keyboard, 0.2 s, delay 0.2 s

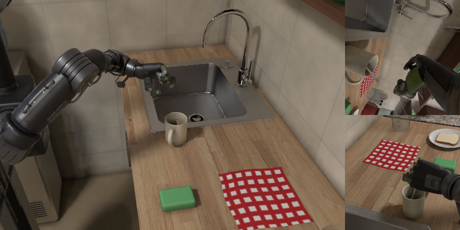R -17 602 939, 50 38 -78, 86 -15 48, 22, tips 19 25 97, 20 76 98, 6 50 70, -12 46 63, -26 44 58. Camera 800, 0 60 80, 100 -1 0

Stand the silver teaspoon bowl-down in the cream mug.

> s1
